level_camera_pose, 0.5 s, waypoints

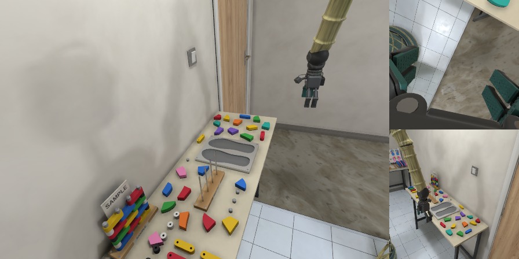R 535 494 941, 0 100 0, 33 0 94, 112. Base. Camera 730, -7 53 84, 99 12 0
R634624485500600500533500594112 B500500500

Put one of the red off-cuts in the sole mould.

R634623485 B523500500
